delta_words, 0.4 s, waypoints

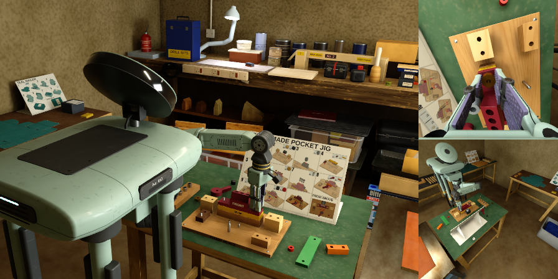R 197 749 1278, 0 100 0, -66 0 -75, 25. Base. Camera 1691, 1 36 93, 100 -2 0

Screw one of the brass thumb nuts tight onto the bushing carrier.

R up 1 cw 4 open 15 B500500500
